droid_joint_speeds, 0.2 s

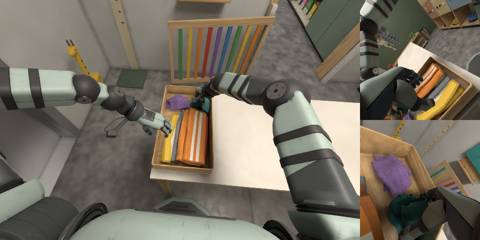R joints 96 2 39 58 25 -6 -38, 638 -50 42, -10 -3 -99, 93 35 -10, 81, tips 13 -10 103, 17 89 104, 3 90 106, -11 90 102. L joints 125 49 43 126 21 -19 -103, 376 107 175, 1 -7 -100, 3 100 -7, 46, tips 13 -10 105, 17 -69 105, 3 -69 105, -10 -69 102. Torso joints 748. Base. Head 5 58. Camera 124 7 686, 52 5 -85, 9 -100 0

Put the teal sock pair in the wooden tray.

[0.04, 0.08, 0.18, 0.08, 0.15, 0.05, -0.11, 0.00, 0.000, 0.000, 0.000, 0.000, 0.000, 0.000, 0.000, 0.000, 0.000, 0.000, 0.000, 0.000, -0.03, -0.01, -0.01, -0.01, -0.01, 0.02, -0.02, 0.42, 0.000, 0.000, 0.000, 0.000, 0.000, 0.000, 0.000, 0.000, 0.000, 0.000, 0.000, 0.000, 0.009, 0.000, 0.000, 0.00, 0.00, 0.00]
